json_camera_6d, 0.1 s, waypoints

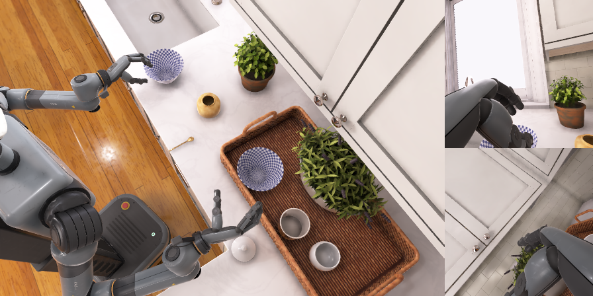R 41 143 875, 32 -90 29, 93 26 -25, 96, tips 17 -13 122, 29 106 124, 6 107 125, -18 107 121. L -282 -279 1186, 76 10 64, -31 92 23, 42, tips 17 -17 124, 26 -76 124, 6 -77 124, -15 -77 121. Camera 1172, 1 -40 -92
{"right": {"position": [0.041, 0.143, 0.875], "rotation": [-0.155, -0.350, -0.924, 0.933, 0.255, -0.254], "gripper": 0.096, "thumb": [0.017, -0.013, 0.122], "index": [0.029, 0.106, 0.124], "middle": [0.006, 0.107, 0.125], "ring": [-0.018, 0.107, 0.121]}, "left": {"position": [-0.282, -0.279, 1.186], "rotation": [0.566, 0.372, -0.735, -0.313, 0.922, 0.226], "gripper": 0.042, "thumb": [0.017, -0.017, 0.124], "index": [0.026, -0.076, 0.124], "middle": [0.006, -0.077, 0.124], "ring": [-0.015, -0.077, 0.121]}}

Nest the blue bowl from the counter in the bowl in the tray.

{"right": {"position": [0.041, 0.142, 0.875], "rotation": [-0.156, -0.351, -0.923, 0.933, 0.255, -0.254], "gripper": 0.096, "thumb": [0.017, -0.013, 0.122], "index": [0.029, 0.106, 0.124], "middle": [0.006, 0.107, 0.125], "ring": [-0.018, 0.107, 0.121]}, "left": {"position": [-0.313, -0.291, 1.235], "rotation": [0.686, 0.500, -0.528, -0.347, 0.864, 0.365], "gripper": 0.043, "thumb": [0.017, -0.018, 0.123], "index": [0.026, -0.076, 0.124], "middle": [0.006, -0.077, 0.125], "ring": [-0.016, -0.077, 0.121]}}
